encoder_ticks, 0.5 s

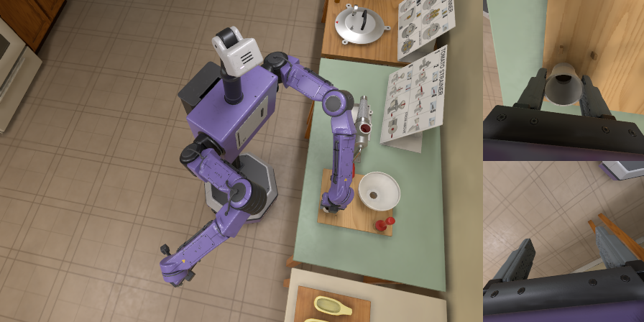R joints 121 0 -73 120 -132 72 50, 247 -568 168, 0 0 -100, 0 100 0, 94. L joints 103 -3 44 68 -37 -65 7, 544 -3 45, 0 0 -100, 90 43 0, 51. Torso joints 829. Base. Camera 486 -447 1378, -27 27 -93, 79 61 -5
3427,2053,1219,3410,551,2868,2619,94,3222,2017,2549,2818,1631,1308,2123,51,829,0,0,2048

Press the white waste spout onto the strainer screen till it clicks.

3430,2048,1217,3414,549,2869,2619,94,3369,2178,2590,3033,1594,1362,2037,41,828,0,0,2048
